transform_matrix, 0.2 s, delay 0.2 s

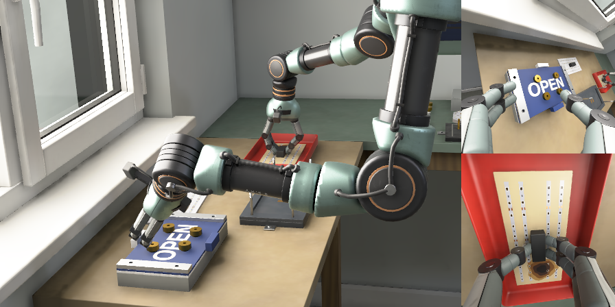R 459 -618 28, 9 -9 -99, 100 2 8, 16, tips 0 -17 145, 12 17 146, -12 17 146. L 527 147 142, 44 -61 -66, -34 -79 50, 70, tips 0 44 146, 12 -43 146, -12 -43 147. Base. Camera 41 1328 664, 26 -91 -31, -96 -26 -5
right matrix: -0.009 0.996 0.085 0.459 0.996 0.016 -0.090 -0.618 -0.091 0.084 -0.992 0.028; gripper: 0.016; thumb: 0.000 -0.017 0.145; index: 0.012 0.017 0.146; middle: -0.012 0.017 0.146
left matrix: 0.827 -0.343 0.445 0.527 -0.001 -0.793 -0.609 0.147 0.562 0.503 -0.657 0.142; gripper: 0.070; thumb: 0.000 0.044 0.146; index: 0.012 -0.043 0.146; middle: -0.012 -0.043 0.147
base: 0.000 0.000 0.000

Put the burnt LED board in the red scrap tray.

right matrix: -0.009 0.997 0.083 0.459 0.996 0.016 -0.089 -0.618 -0.090 0.082 -0.993 0.054; gripper: 0.027; thumb: 0.000 -0.024 0.145; index: 0.012 0.024 0.147; middle: -0.012 0.024 0.146
left matrix: 0.827 -0.343 0.445 0.527 -0.001 -0.793 -0.609 0.146 0.562 0.504 -0.656 0.142; thumb: 0.000 0.045 0.145; index: 0.012 -0.042 0.146
